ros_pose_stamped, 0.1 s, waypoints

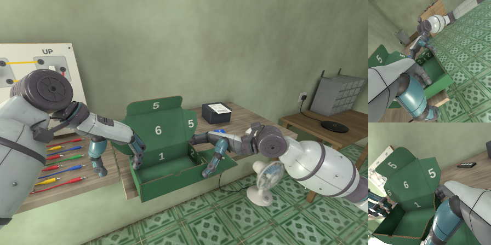R 875 -92 861, -1 89 -46, 100 1 0, 119, tips 18 -16 149, 28 139 146, 8 135 153. L 880 145 909, 7 0 -100, -1 100 0, 66, tips 22 -15 153, 30 -101 154, 6 -102 155. Base. Camera 454 161 1250, 79 -40 -46, -44 -90 2
right_pose: {position: {x: 0.8749, y: -0.0918, z: 0.8608}, orientation: {x: -0.603, y: -0.606, z: -0.366, w: 0.368}}
right_gripper: {position: 0.1190}
right_thumb: {thumb_x: 0.0181, thumb_y: -0.0162, thumb_z: 0.1492}
right_index: {index_x: 0.0283, index_y: 0.1389, index_z: 0.1459}
right_middle: {middle_x: 0.0081, middle_y: 0.1351, middle_z: 0.1530}
left_pose: {position: {x: 0.8801, y: 0.1455, z: 0.9091}, orientation: {x: -0.007, y: 0.999, z: 0.002, w: 0.035}}
left_gripper: {position: 0.0655}
left_thumb: {thumb_x: 0.0217, thumb_y: -0.0153, thumb_z: 0.1530}
left_index: {index_x: 0.0301, index_y: -0.1009, index_z: 0.1544}
left_middle: {middle_x: 0.0060, middle_y: -0.1015, middle_z: 0.1546}
base: {forward: 0.0000, left: 0.0000, turn_left: 0.000}

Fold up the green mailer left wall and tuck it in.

right_pose: {position: {x: 0.8747, y: -0.0920, z: 0.8612}, orientation: {x: -0.606, y: -0.603, z: -0.368, w: 0.367}}
right_gripper: {position: 0.1180}
right_thumb: {thumb_x: 0.0184, thumb_y: -0.0081, thumb_z: 0.1512}
right_index: {index_x: 0.0284, index_y: 0.1381, index_z: 0.1463}
right_middle: {middle_x: 0.0076, middle_y: 0.1255, middle_z: 0.1549}
left_pose: {position: {x: 0.8803, y: 0.1455, z: 0.8906}, orientation: {x: 0.000, y: 0.999, z: 0.004, w: 0.035}}
left_gripper: {position: 0.0658}
left_thumb: {thumb_x: 0.0215, thumb_y: -0.0153, thumb_z: 0.1530}
left_index: {index_x: 0.0300, index_y: -0.1005, index_z: 0.1541}
left_middle: {middle_x: 0.0059, middle_y: -0.1020, middle_z: 0.1547}
base: {forward: 0.0000, left: 0.0001, turn_left: 0.001}
